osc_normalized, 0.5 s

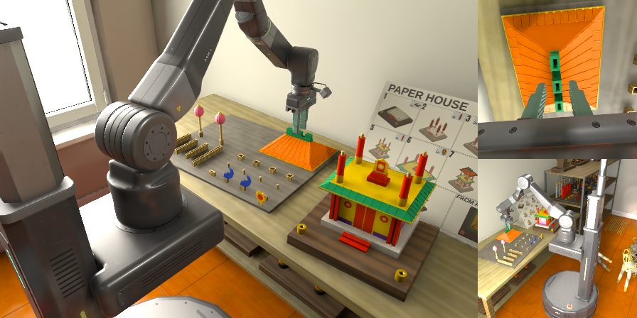R 666 36 99, 0 0 -100, -100 -7 0, 32. Base. Camera -261 -605 651, 61 61 -52, 70 -72 -2

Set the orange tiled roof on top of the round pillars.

[-0.004, 0.000, -0.105, -0.001, 0.005, -0.009, 0.87, 0.000, 0.000, 0.000]
